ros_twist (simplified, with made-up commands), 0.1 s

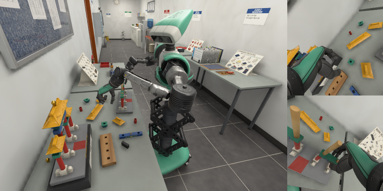R 402 -135 150, -3 0 -100, 99 13 -3, 30, tips 16 24 125, 24 70 126, 6 68 126, -10 40 62, -22 39 56. L 418 299 224, 0 0 -100, -100 10 0, 37, tips 15 -21 124, 24 -72 125, 7 -73 126, -10 -41 66, -21 -39 59. Base. Camera 191 985 672, 2 -87 -50, -100 -4 3

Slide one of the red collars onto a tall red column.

right_twist: {linear: {x: 0.000, y: 0.000, z: 0.130}, angular: {x: 0.00, y: 0.00, z: 0.00}}
right_gripper: {position: 0.037}
right_thumb: {thumb_x: 0.000, thumb_y: 0.000, thumb_z: 0.000}
right_index: {index_x: 0.000, index_y: 0.000, index_z: 0.000}
right_middle: {middle_x: 0.000, middle_y: 0.000, middle_z: 0.000}
right_ring: {ring_x: 0.001, ring_y: -0.001, ring_z: 0.012}
right_little: {little_x: 0.008, little_y: -0.002, little_z: 0.014}
left_twist: {linear: {x: 0.000, y: 0.000, z: 0.000}, angular: {x: 0.00, y: 0.00, z: 0.00}}
left_gripper: {position: 0.037}
left_thumb: {thumb_x: 0.000, thumb_y: 0.000, thumb_z: 0.000}
left_index: {index_x: 0.000, index_y: 0.000, index_z: 0.000}
left_middle: {middle_x: 0.000, middle_y: 0.000, middle_z: 0.000}
left_ring: {ring_x: 0.000, ring_y: 0.000, ring_z: 0.000}
left_little: {little_x: 0.000, little_y: 0.000, little_z: 0.000}
cmd_vel: {linear: {x: 0.000, y: 0.000}, angular: {z: 0.00}}
